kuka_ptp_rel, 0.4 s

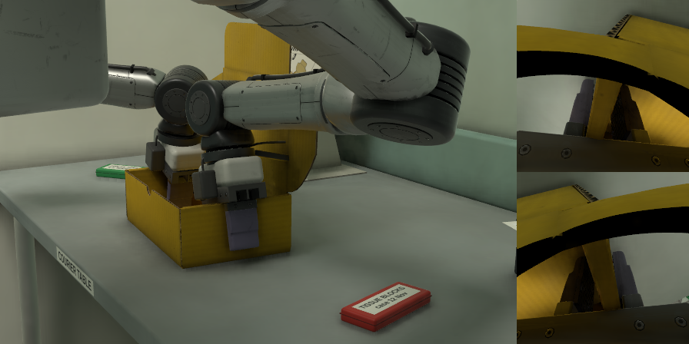R joints 65 2 -95 84 70 -97 105, 423 53 29, -10 -26 -96, -35 -90 28, 24. L joints 54 44 -75 98 50 -91 32, 512 278 28, 9 24 -97, -35 -90 -25, 23. Torso joints 356. Base. Camera -244 -598 336, 72 66 -23, 68 -73 0

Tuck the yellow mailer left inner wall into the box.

R: PTP_REL {A1 1.26, A2 2.95, A3 -0.15, A4 -0.60, A5 -0.54, A6 1.05, A7 -6.52}
R: GRIP(23.1)
L: PTP_REL {A1 0.75, A2 -4.22, A3 0.46, A4 -3.63, A5 -0.01, A6 -1.92, A7 2.48}
L: GRIP(20.0)
